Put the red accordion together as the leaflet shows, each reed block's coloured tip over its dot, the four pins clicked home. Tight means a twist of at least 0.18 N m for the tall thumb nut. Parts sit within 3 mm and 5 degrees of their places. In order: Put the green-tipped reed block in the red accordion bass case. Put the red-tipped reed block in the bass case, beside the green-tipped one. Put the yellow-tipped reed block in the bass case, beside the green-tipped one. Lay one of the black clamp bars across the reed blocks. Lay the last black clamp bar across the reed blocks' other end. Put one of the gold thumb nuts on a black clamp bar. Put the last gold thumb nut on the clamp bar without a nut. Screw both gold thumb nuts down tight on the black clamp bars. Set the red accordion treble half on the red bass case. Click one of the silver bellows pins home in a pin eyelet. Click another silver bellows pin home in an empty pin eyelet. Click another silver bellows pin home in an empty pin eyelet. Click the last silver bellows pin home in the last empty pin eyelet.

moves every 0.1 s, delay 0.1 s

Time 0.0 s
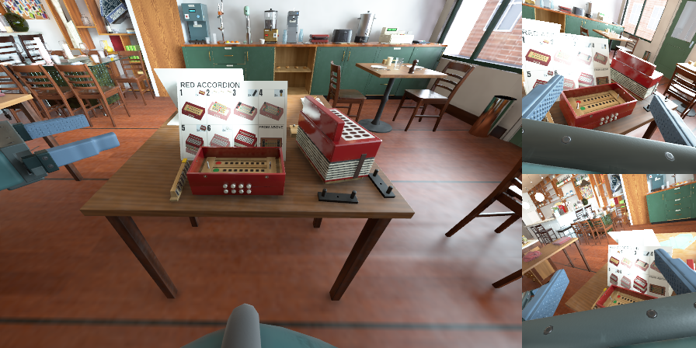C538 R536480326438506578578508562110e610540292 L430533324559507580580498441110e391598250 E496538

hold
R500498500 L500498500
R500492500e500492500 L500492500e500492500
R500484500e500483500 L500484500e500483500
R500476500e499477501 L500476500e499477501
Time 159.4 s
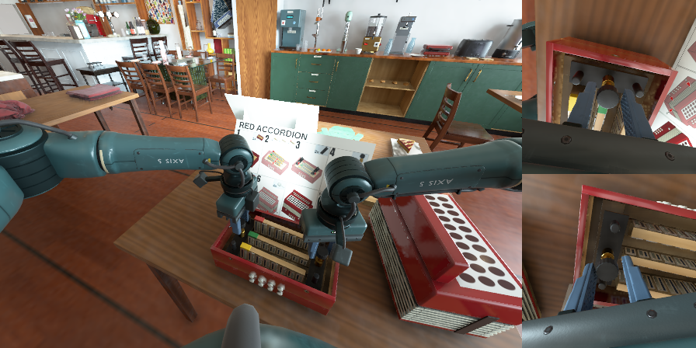C538 R530603310500600501403500477034e602530298 L484604329500600500521500598033e415534303 E496538

R500500500500531500500 L500500500499531500500
R499500500500553500500 L500500501500552500500
R499500500500557500500e499500501 L500500501500557500500
R499500500500557500500 L500500501499558500500
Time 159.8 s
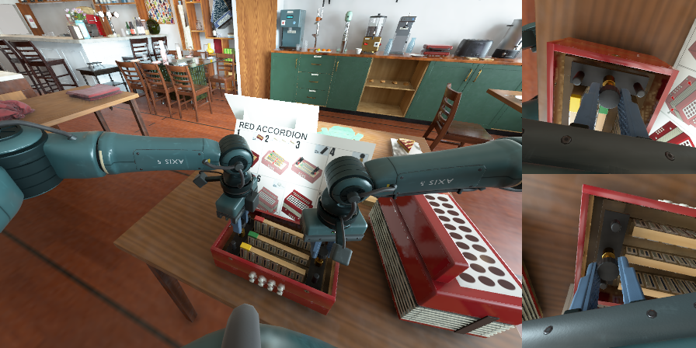C538 R530603310500600501402500517025e602531298 L484604329500600500558500582025e414535303 E496538

R498500500500558500500 L500500501499558500500
R498501500500558500500e500500501 L500500501499557500500
R497501500500558501500 L500500501499557500500
R497501500500557501500 L501500501500557501500
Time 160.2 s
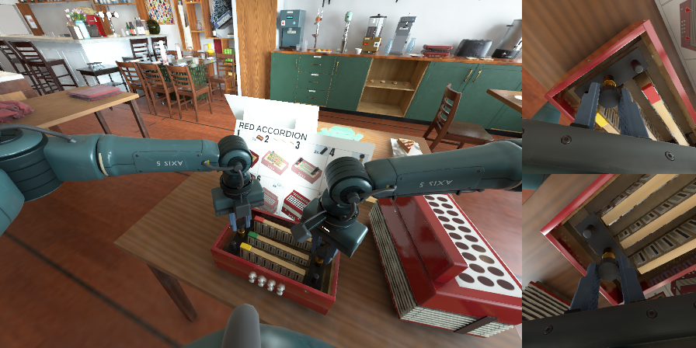C538 R531603310501600500446500584025e603532298 L484605329500600500599500512025e414536303 E496538

R497501501500557501500e498500501 L501500501500557501500
R497501501501558501500 L501500501500558500500
R497501502501558500500 L501500501500558500500
R497501502501557501500 L501500501500557500500
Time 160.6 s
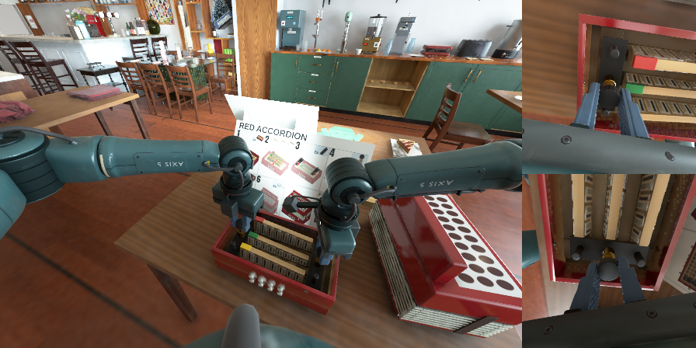C538 R531604309501600500525500597025e603532298 L484605329500600500576500436025e414537303 E496538

R497501503501557501500e500500500 L501500501499557500500
R497501503501558501500 L501500501499558501500e503498501
R497501503501559500500 L501500501499558500500
R498501503502558500500 L501500501499558500500
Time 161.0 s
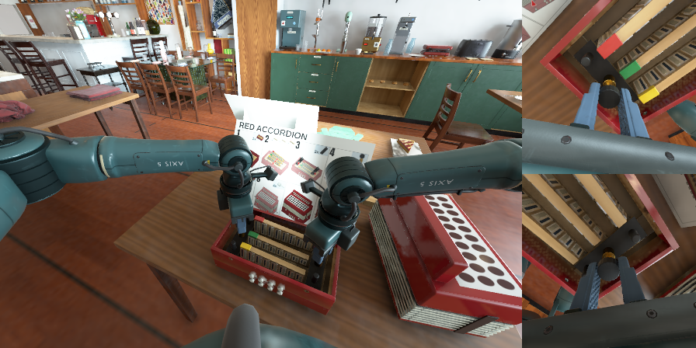C538 R531603309500600499588500547025e603532298 L484605329499600500505500400025e414537303 E496538

R498501504502558500500 L501500501499558500500
R498501504501558500500e499500501 L501500501499557500500
R499501504501558500500e498498501 L501500501499557500500
R499501504501558500500e498499501 L501500501499558500500
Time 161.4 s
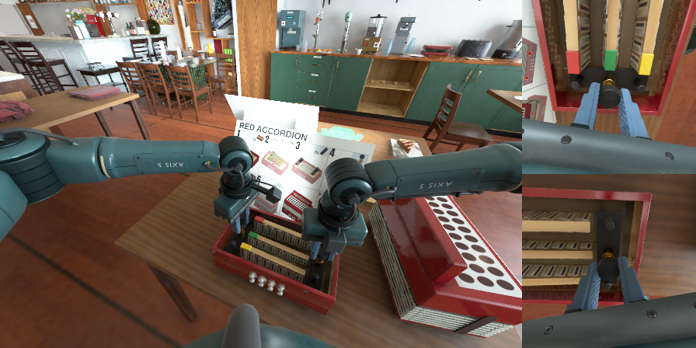C538 R530604309500600499594500467025e603532298 L484605329500600501430501428025e414538303 E496538

R500501504501558499500 L501500501499558501500
R500501503501558499500 L501500501499558501500
R500501503501554499500 L500500501499554501500
R500501503501535500500 L500500501499534501500
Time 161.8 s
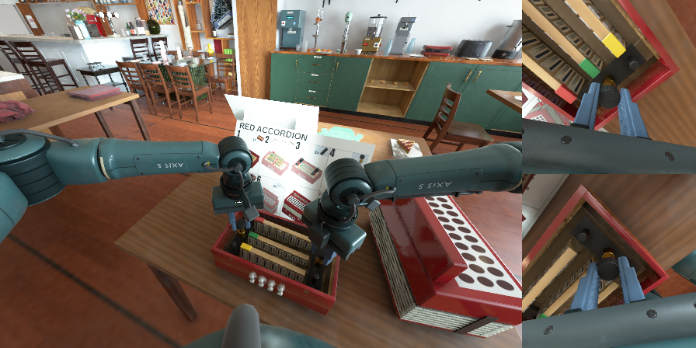C538 R530604309500600500540500409025e603533298 L484605329501600500400501503025e414538303 E496538

R500501502501514500500 L500500501500513501500
hold
R501501502
R501501502500498500510 L500500501500497501510
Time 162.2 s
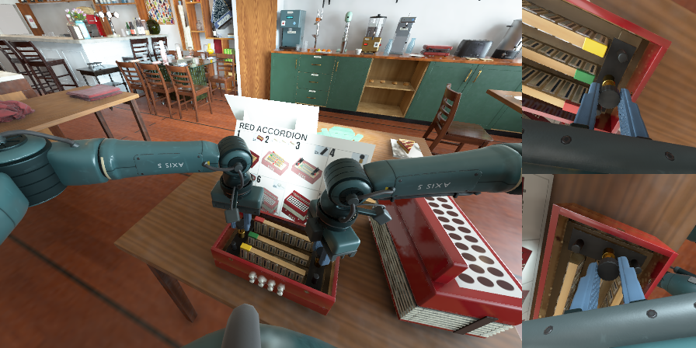C538 R530604309500600500521500402025e603534298 L484605329501600500403501523025e414538303 E496538

R501501502500478500509e499496500 L500500501501478500509
R501501502500457500500 L500500500501457500500
R500499500501447500500 L500500499500446500500e501495500
R500499500500444500500 L500500500500444500500
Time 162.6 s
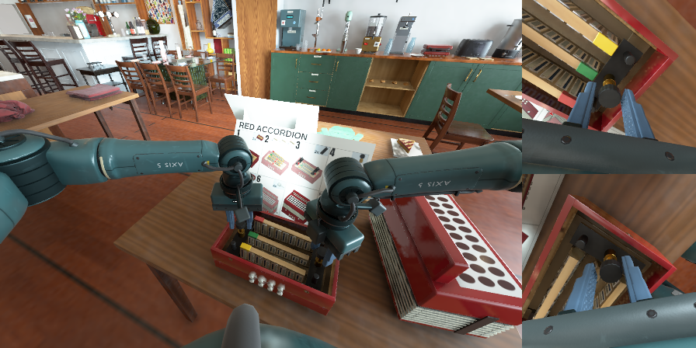C538 R530603310500600500558500419034e603532298 L484604329500600500402500482034e414537303 E496538

R500500500500443500500e500498500 L500500500500444500500
R499500500500444500500 L500500500501444500500
R499500500500444500500 L500500500501443500500
R500500500500444500500e500499500 L500500500500444500500
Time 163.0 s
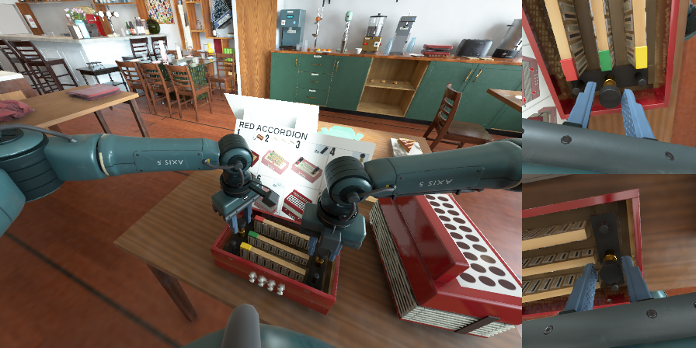C538 R530603310500600500599500488034e602532298 L484604329500600500447500415034e414536303 E496538

R500500500500444500500 L500500500500444499500
R500500500500444500500 L500500500501444499500
R500501500500443500500e500498500 L500500500501443500500
R500500500500444500500 L500500500500444500500
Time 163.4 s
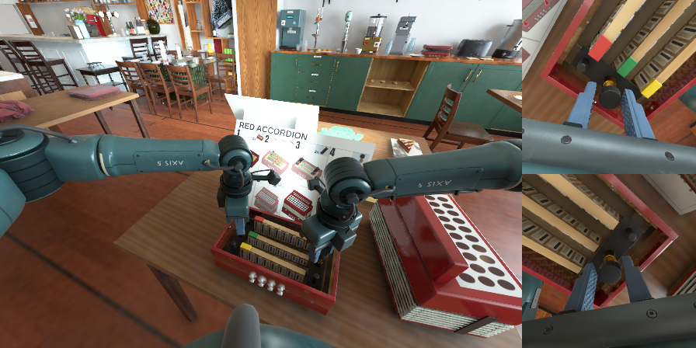C538 R530603310500600501577499564034e602532298 L484604329500600500526500403034e414536303 E496538

R500500500500444500500 L500500500500444500500
R500500500499444500500 L500501500501444500500
R501500500499444500500e501498499 L500500500501444500500
R501500500500443500500 L500500500501444499500
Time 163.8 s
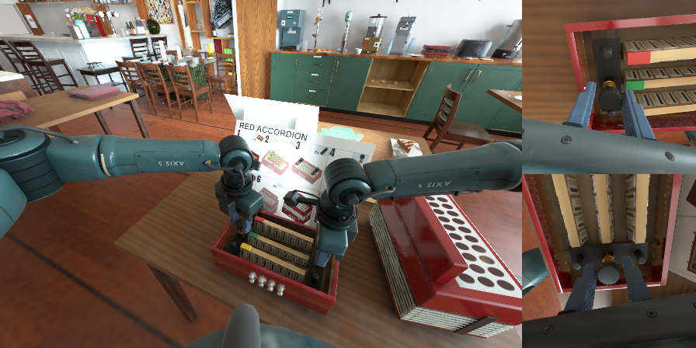C538 R530604310500600500505500600034e602532298 L484605329500600500588500453034e414537303 E496538

R500500500500443500500 L500500500500443499500
R499500500500444500500e499498501 L500500500500443500500
R500500500500444500500 L500500500500443500500
R500500500500443500500 L500500500501444500500
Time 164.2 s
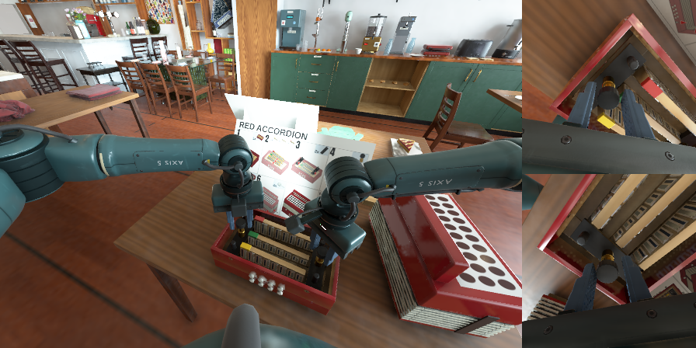C538 R530604310500600500430500571034e602531298 L484605329500600500594500533034e414536303 E496538

R500500500500443500500 L500500500501444500500
R500500501500444500500e499498500 L500500500500444500500e500496500
R500500500500444500500 L500500500500444499500
R500500500500452500467 L500500500500451499467
